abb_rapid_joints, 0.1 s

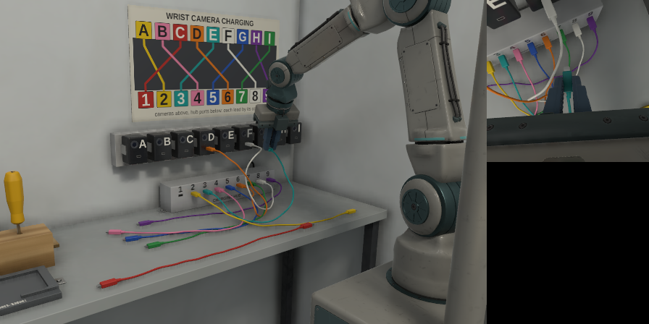R joints 15 9 19 110 -20 39 34, 570 -16 189, 41 -14 -90, -30 -96 2, 12. Torso joints 457. Camera -347 766 401, 78 -59 -21, -60 -80 2
MoveAbsJ [15.0,9.2,19.1,110.2,-20.2,38.9,33.5], vmax, fine, tool0;
g_MoveTo 11.7;
Set_torso [456.8];

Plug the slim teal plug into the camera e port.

MoveAbsJ [14.4,14.4,22.6,103.9,-20.4,39.2,27.6], vmax, fine, tool0;
g_MoveTo 0.0;
